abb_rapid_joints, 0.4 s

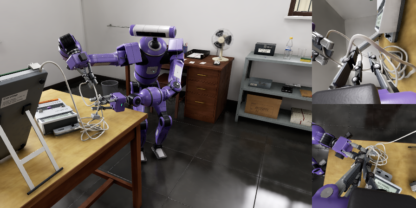R joints 58 94 13 75 106 -94 -30, 640 -481 998, 42 39 -82, 60 -79 -7, 0. L joints 100 3 -53 58 -136 -3 101, 671 -472 888, 38 -92 13, -5 -16 -99, 26. Torso joints 234. Camera 1815 -474 1376, -88 26 -40, 28 96 1
T_ROB_R: MoveAbsJ [58.2,93.7,13.0,75.4,105.8,-93.6,-30.0], vmax, fine, tool0;
T_ROB_R: g_MoveTo 0.0;
T_ROB_L: MoveAbsJ [100.2,2.6,-53.2,57.7,-136.4,-2.8,100.6], vmax, fine, tool0;
T_ROB_L: g_MoveTo 26.0;
Set_torso [234.3];

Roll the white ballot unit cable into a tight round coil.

T_ROB_R: MoveAbsJ [58.2,93.6,13.1,75.4,105.8,-93.6,-30.1], vmax, fine, tool0;
T_ROB_R: g_MoveTo 0.1;
T_ROB_L: MoveAbsJ [100.9,2.7,-53.8,57.2,-135.4,-3.5,101.7], vmax, fine, tool0;
